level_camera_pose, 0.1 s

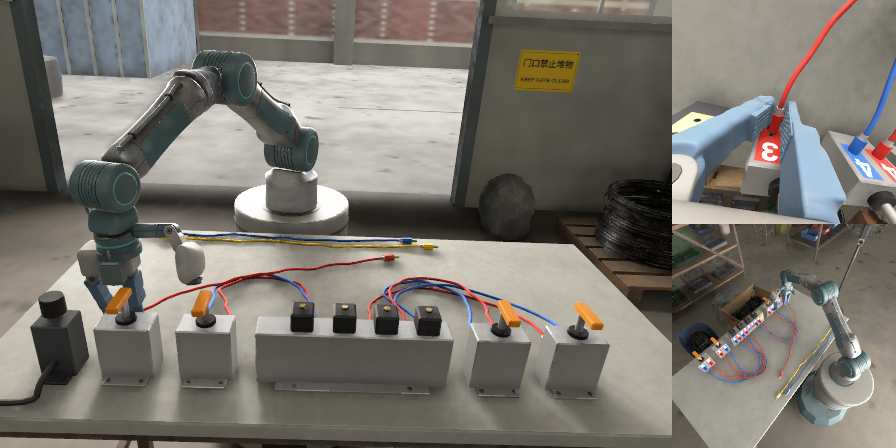R -325 520 723, 5 100 0, 100 -5 0, 13. Base. Camera 1369, 2 40 91, 100 -4 0
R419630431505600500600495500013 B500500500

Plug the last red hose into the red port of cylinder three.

R419630429505600499600495500007
